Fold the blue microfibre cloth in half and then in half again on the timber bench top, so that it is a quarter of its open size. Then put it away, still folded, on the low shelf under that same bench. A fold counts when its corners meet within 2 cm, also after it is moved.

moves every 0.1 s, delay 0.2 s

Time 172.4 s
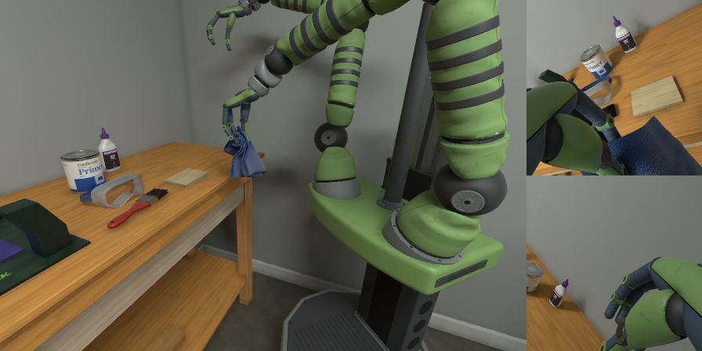C522 R460472534471596497405471491050t515508646i523573644m506573644e580457501 L483546442495600500599505488013t514488647i523461643m506460643e575460373

R501527498e501527500 L501527499e500527500
R501530498e502528500 L501531499e499528501
R501532499e503528500 L501532499e499528501
R502529499e502528499 L502530499e499528501
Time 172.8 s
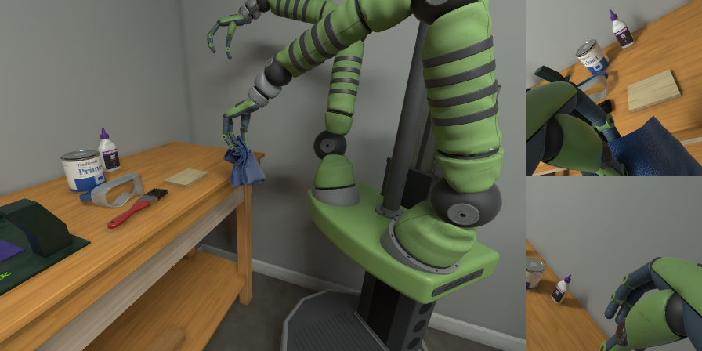C522 R460478534471596497405471491050t515508646i523573644m506573644e580464501 L483553442495600500599505488013t514488647i523461643m506460643e575467373

R502529499e502528499 L502529499e500528500
R502527499e501528499 L502528499e500528500
R502527499e501528500 L501527499e500528500
R501527499e501528500 L501527500e499528500
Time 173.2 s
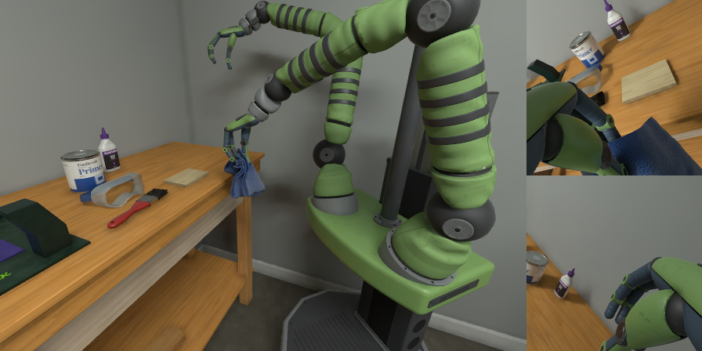C522 R460488534471596497405471491050t515508646i523573644m506573644e580473501 L483563442495600500599505488013t514488647i523461643m506460643e575476373

R501526499e501528500 L501526500e500528500
R501527499e501528500 L501527499e500528500
R501526499e501528500 L501527499e500528500
R502526499e501528500 L501526499e500528500
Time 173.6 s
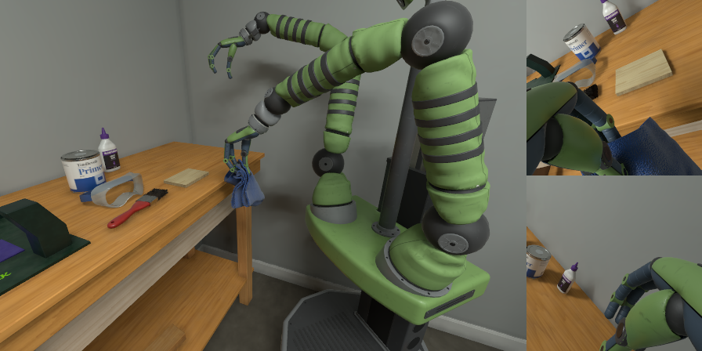C522 R460499534471596497405471491050t515508646i523573644m506573644e580482501 L483573442495600500599505488013t514488647i523461643m506460643e575485373

R502525499e500528499 L501526500e500528500
R502527499e501528499 L501527499e500528500
R501527499e501528499 L501527499e500528500
R501527499e501528500 L501527499e500528500
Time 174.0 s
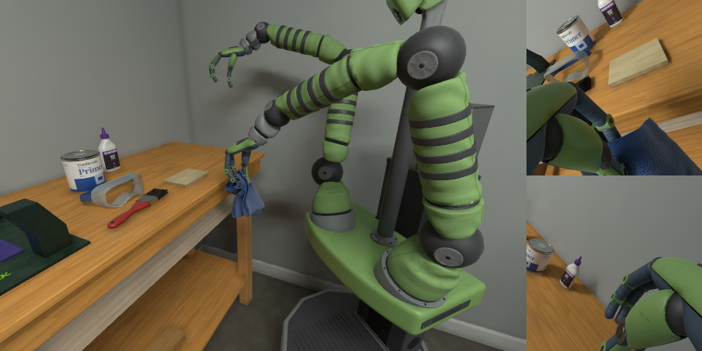C522 R460507534471596497405471491050t515508646i523573644m506573644e580491501 L483582442495600500599505488013t514488647i523461643m506460643e575494373

R501526499e500528500 L501526499e500528500
R501526499e500528500 L501526499e500528500
R501526499e501528500 L501526499e500528500
R501526499e501528500 L501526499e500528500
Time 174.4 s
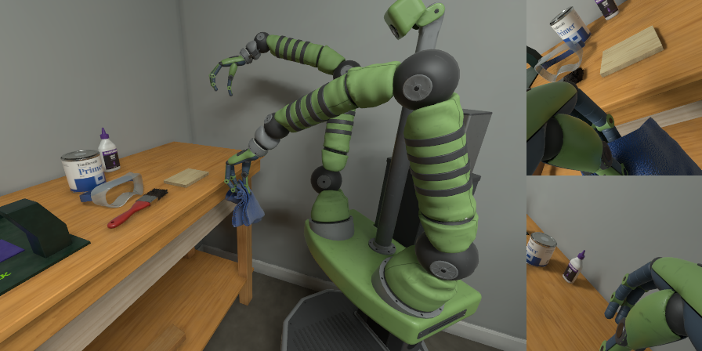C522 R460515534471596497405471491050t515508646i523573644m506573644e580500501 L483589442495600500599505488013t514488647i523461643m506460643e575502373

R501526499e501528500 L501527500e500528500
R501526499e501528499 L501527500e500528500
R502527499e501528499 L501528500e500528500
R502527499e501528499 L501527499e500528500
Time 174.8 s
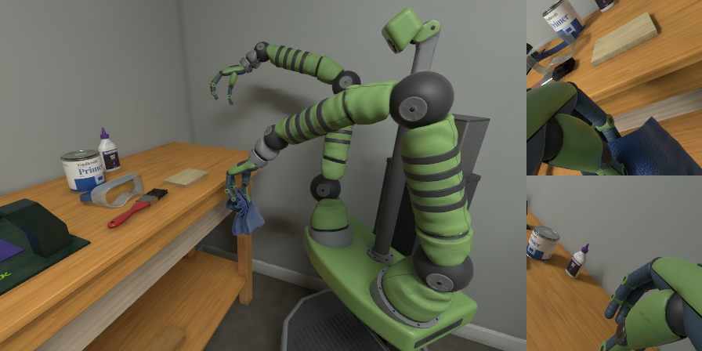C522 R460525534471596497405471491050t515508646i523573644m506573644e580508501 L483599442495600500599505488013t514488647i523461643m506460643e575511373

R502526499e501528500 L501527499e500528500
R501525499e500528500 L501526499e501528499
R501526499e501528500 L501526499e500528500
R501526499e500528500 L501526499e501528500
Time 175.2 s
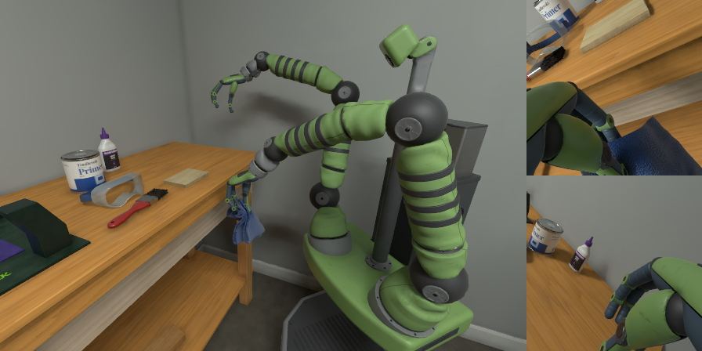C522 R460534534471596497405471491050t515508646i523573644m506573644e580517501 L483608442495600500599505488013t514488647i523461643m506460643e575520373

R501527499e501528499 L501526499e500528500
R501527499e501528499 L501527499e500528500
R501527499e501528499 L501527499e500528500
R501527499e501528500 L501528499e500528500
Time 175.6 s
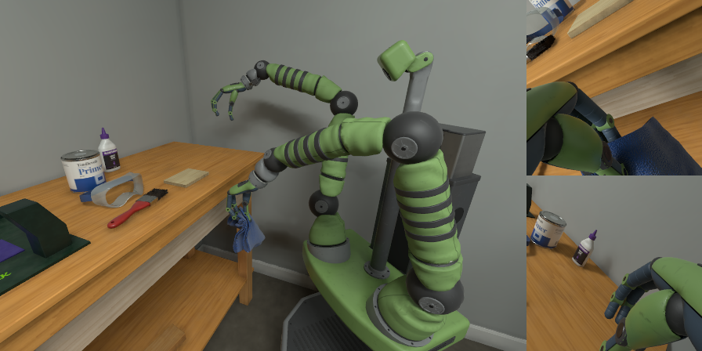C522 R460542534471596497405471491050t515508646i523573644m506573644e580526501 L483617442495600500599505488013t514488647i523461643m506460643e575529373

R502526499e501528500 L501527500e500528500
R502526499e501528500 L501527500e500528500
R501526499e501528500 L501526500e500528500
R501526499e501528500 L501526499e500528500
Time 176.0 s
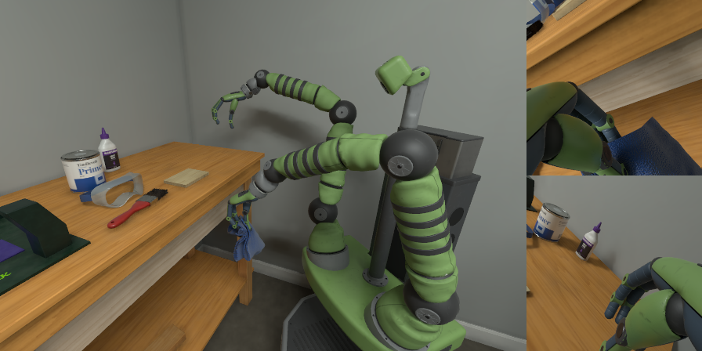C522 R460551534471596497405471491050t515508646i523573644m506573644e580535501 L483626442495600500599505488013t514488647i523461643m506460643e575537373

R501526499e501528500 L501527499e500528500
R501527499e501528499 L501527499e500528500
R501525499e500528499 L501526499e500528499
R501523499e499528499 L501523499e501528499
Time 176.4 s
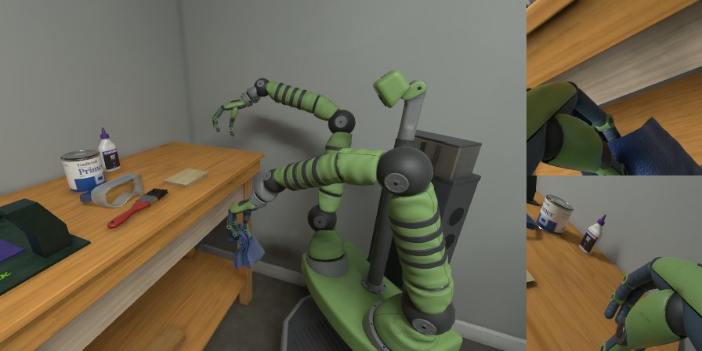C522 R460560534471596497405471491050t515508646i523573644m506573644e580543501 L483634442495600500599505488013t514488647i523461643m506460643e575546373

R501519500e498526500 L501519499e502526498
R501515500e499521500 L501514499e501520499
R501510500e500514500 L501510500e501514499
hold
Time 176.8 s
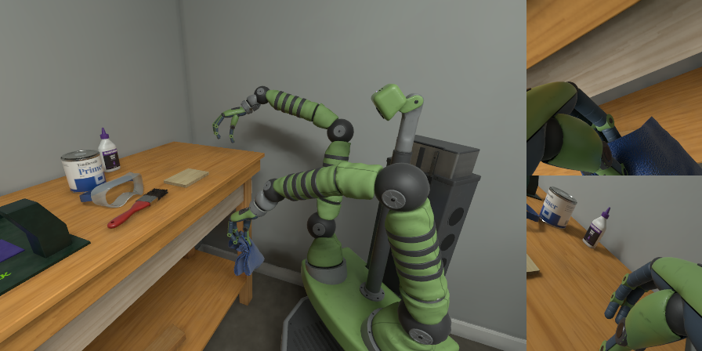C522 R460567534471596497405471491050t515508646i523573644m506573644e580552501 L483642442495600500599505488013t514488647i523461643m506460643e575555373

hold
hold
hold
L501510502
L502522505
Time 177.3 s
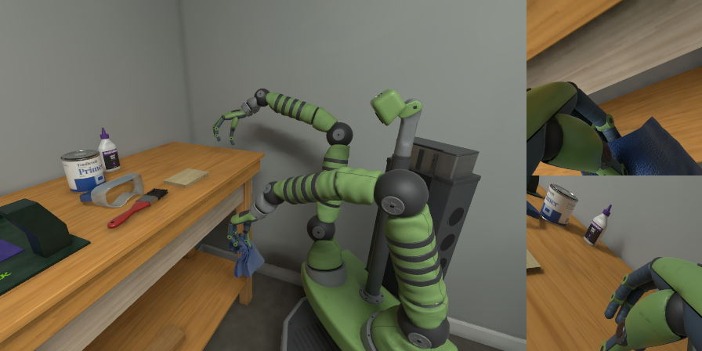C522 R460569534471596497405471491050t515508646i523573644m506573644e580556501 L483644442495600500599505488013t514488647i523461643m506460643e575558372

L503539510501501501500
L504552514501501502500
L505561517
L506567518500501502500
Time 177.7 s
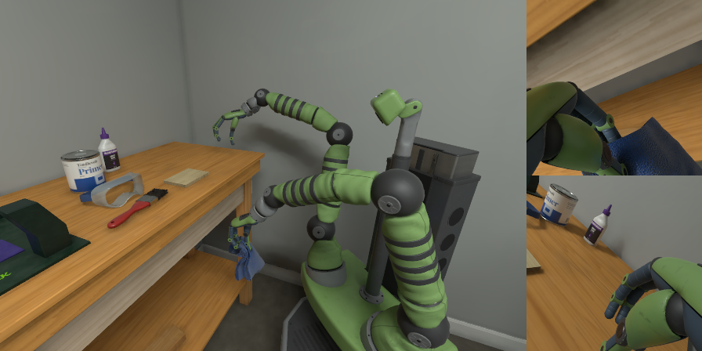C522 R460569534471596497405471491050t515508646i523573644m506573644e580556501 L483649443495600500599505488013t514488647i523461643m506460643e574559375

L506569519500502502500
L506570519501502502500
L505571520501502502500e483522554
L503570520501502502500e479526553
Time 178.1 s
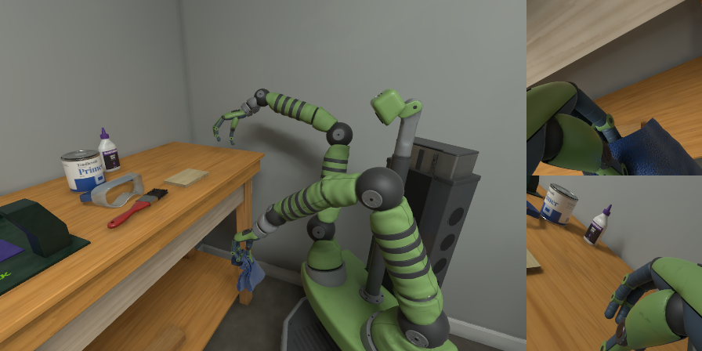C522 R460569534471596497405471491050t515508646i523573644m506573644e580556501 L485669449493600501599507487013t514488647i523461643m506460643e569562386

L500568520501502502500m500504498
L496565520
L492563521501502501500t501490501
L488561522500502501500
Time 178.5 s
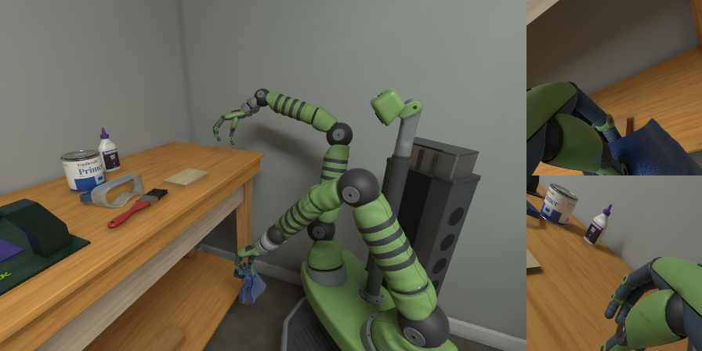C522 R460569534471596497405471491050t515508646i523573644m506573644e580556501 L486692455491600501598509485013t514488647i523460643m506460643e563569403

L486560522500502501500e461546526
L485559521500502501500e463548524
L486558521501502500500e466548522
L486554519501502500500e469547519
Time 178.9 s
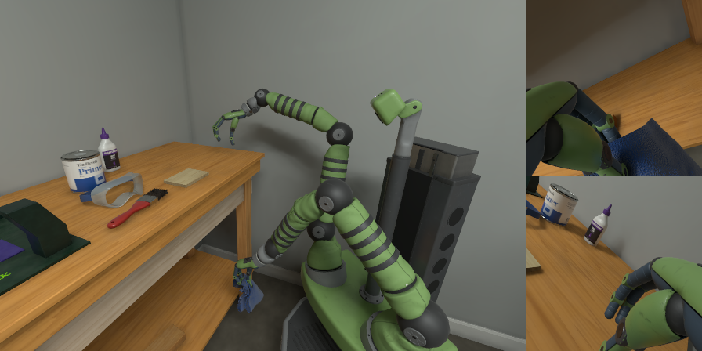C522 R460569534471596497405471491050t515508646i523573644m506573644e580556501 L483712462490600501598510483013t514488647i523460643m506460643e552582413

L489545517501502500500e476541515
L491534513e482533511
L495521508e489521506
Le494510503
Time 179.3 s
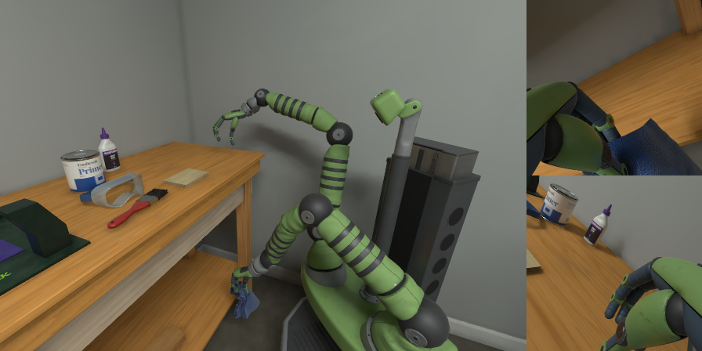C522 R460569534471596497405471491050t515508646i523573644m506573644e580556501 L478729469491600502598509481013t514488647i523460643m506460643e542597420

hold
hold
hold
hold
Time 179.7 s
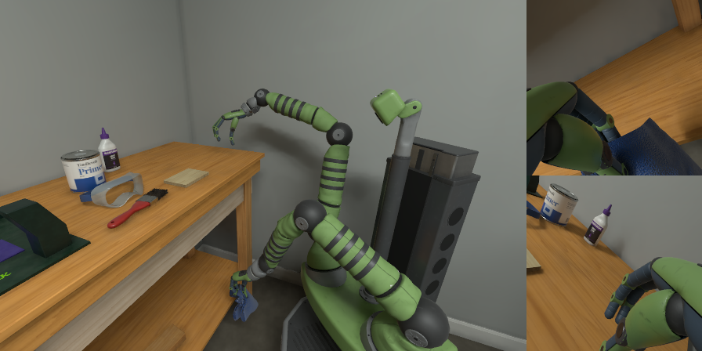C522 R460569534471596497405471491050t515508646i523573644m506573644e580556501 L477735471491600502598510480013t514488647i523460643m506460643e539602422

hold
L500499499
L499499500
hold
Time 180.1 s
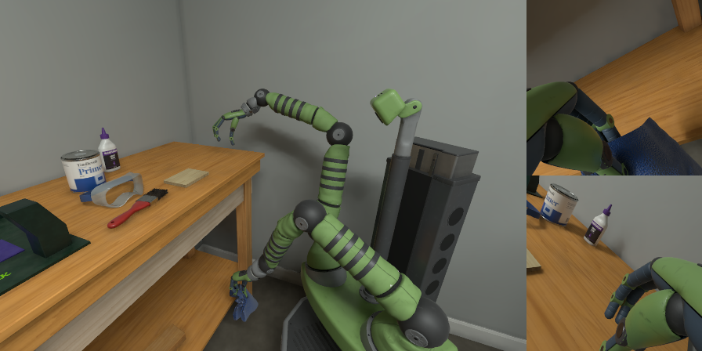C522 R460569534471596497405471491050t515508646i523573644m506573644e580556501 L477735471491600502598510480013t514488647i523460643m506460643e539602422

hold
hold
hold
hold
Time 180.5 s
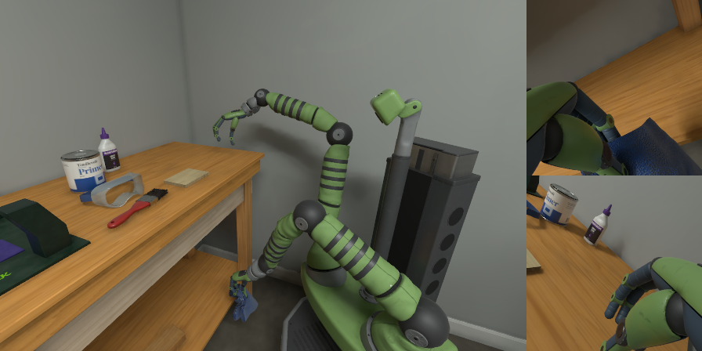C522 R460569534471596497405471491050t515508646i523573644m506573644e580556501 L477735471491600502598510480013t514488647i523460643m506460643e539602422

hold
hold
hold
hold
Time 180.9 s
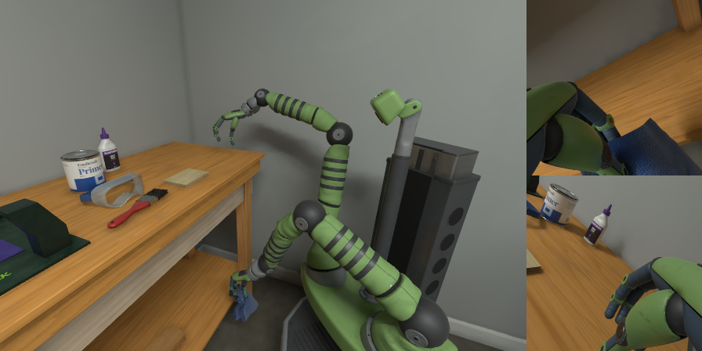C522 R460569534471596497405471491050t515508646i523573644m506573644e580556501 L477735471491600502598510480013t514488647i523460643m506460643e539602422

hold
hold
hold
hold
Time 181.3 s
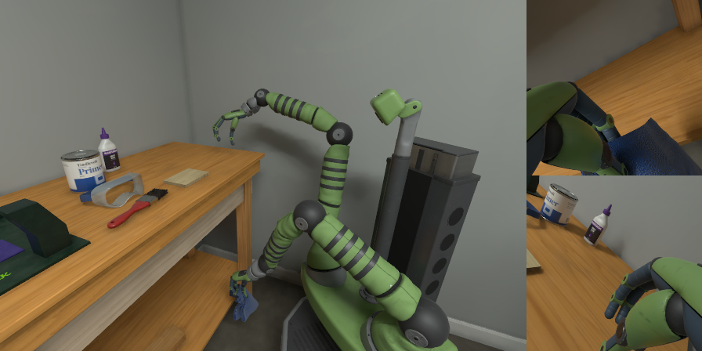C522 R460569534471596497405471491050t515508646i523573644m506573644e580556501 L477735471491600502598510480013t514488647i523460643m506460643e539602422

hold
hold
hold
hold
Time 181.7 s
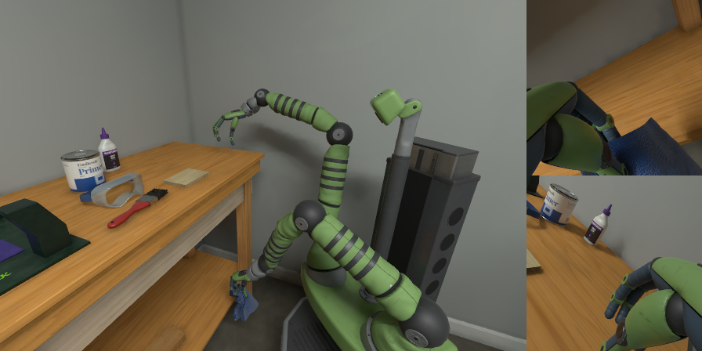C522 R460569534471596497405471491050t515508646i523573644m506573644e580556501 L477735471491600502598510480013t514488647i523460643m506460643e539602422

L491505500500501501500
L480511501
L466519503501500502500e485529505
L458523504501500503500
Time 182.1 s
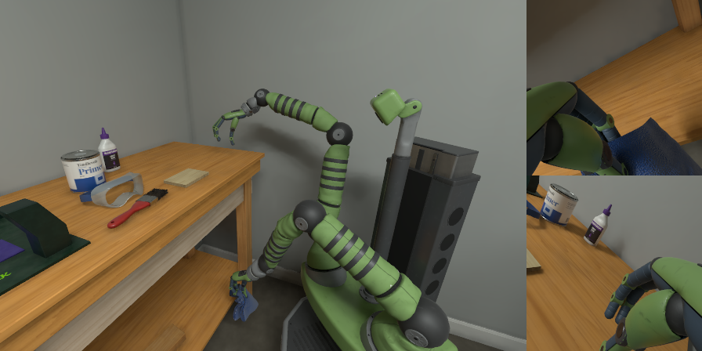C522 R460569534471596497405471491050t515508646i523573644m506573644e580556501 L476735471490600502597510480013t514488647i523460643m506460643e539602422

L452526504501500504500
L451526504501500504500
L451525504502500505500e481545500
L453524503503500506500e482545498
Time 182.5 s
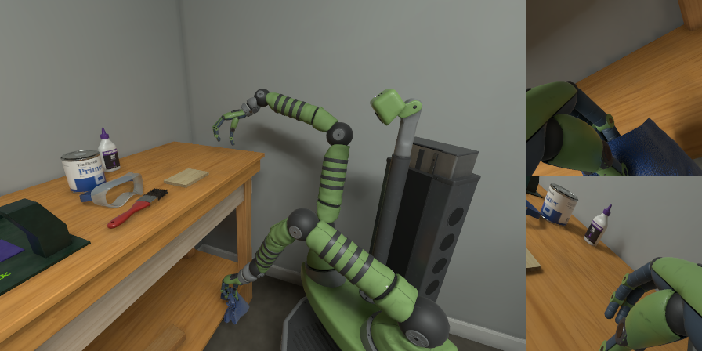C522 R460569534471596497405471491050t515508646i523573644m506573644e580556501 L464742472488599503597512480012t515488647i523460643m506460643e534612424

L455522502505501508500e480545492
L456521501506501509500e479545486
L457520501506501510500
L457520501506501510500
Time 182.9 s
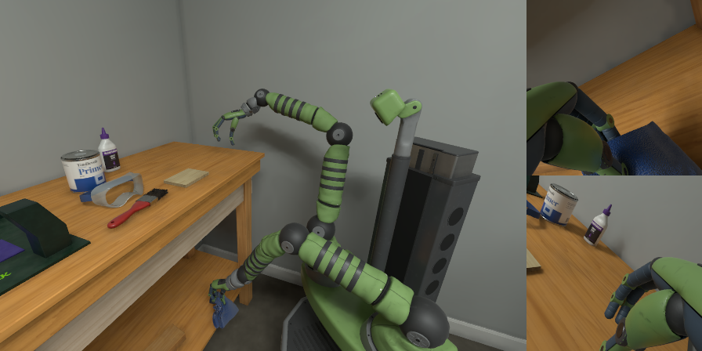C522 R460569534471596497405471491050t515508646i523573644m506573644e580556501 L451749474484599504597517480012t515488647i523460643m506460643e528627424

L459519501506501510500
L461517501506501510500t501490501
L465514500504501508500
L469511501503500507500
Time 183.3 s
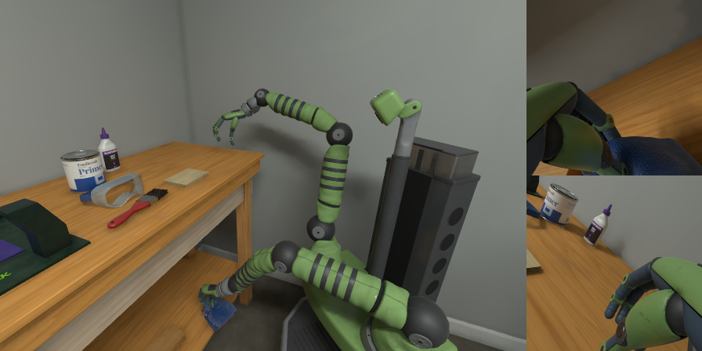C522 R460569534471596497405471491050t515508646i523573644m506573644e580556501 L435757475474596512594528480012t515487647i523460644m506460644e522641419

L472509501502500506500
L473509501502500505500
L473509501501500505500
L474508501501500505500
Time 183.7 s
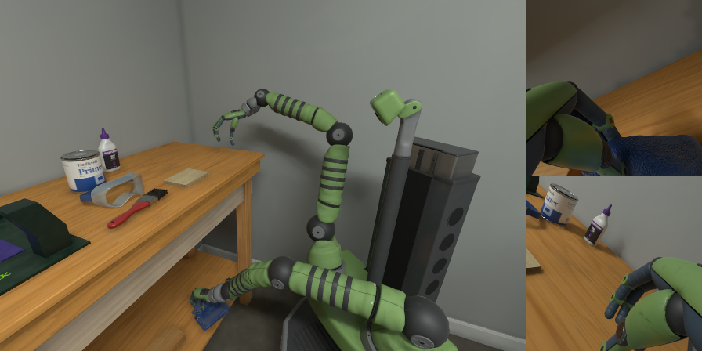C522 R460569534471596497405471491050t515508646i523573644m506573644e580556501 L424761476467593515591536481012t515487647i523460644m506459644e520655416

L476507501501500505500
L479506501501500505500
L486503501
hold
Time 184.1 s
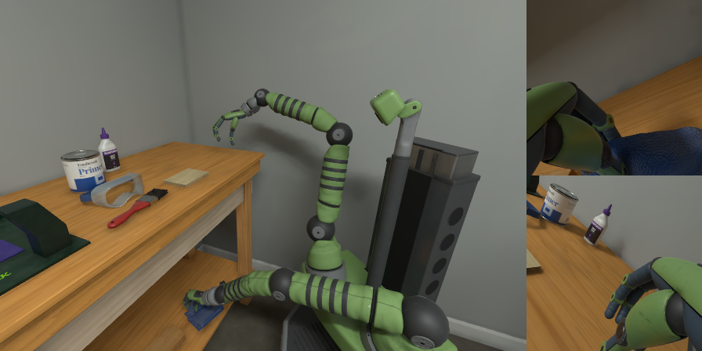C522 R460569534471596497405471491050t515508646i523573644m506573644e580556501 L415764477462591516590540481012t515487647i523460644m506459644e522668417

L498499500
hold
hold
hold
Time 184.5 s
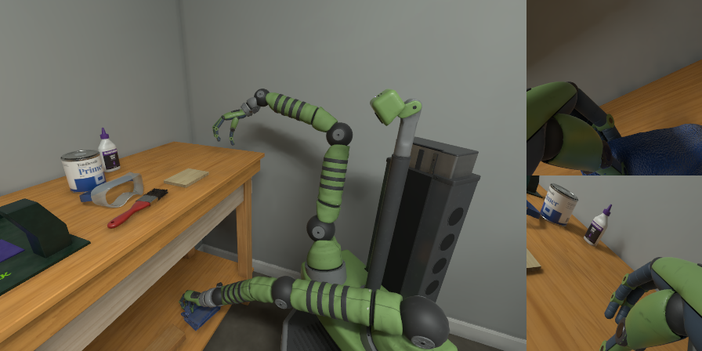C522 R460569534471596497405471491050t515508646i523573644m506573644e580556501 L411765477460590517588543481012t515487647i523460644m506459644e523675417

Lt501492501i499502498m500500499
Lt500501500i502485501m500483501
Lt500511498i502465501m500466501
Lt500515497i501469500m500465500
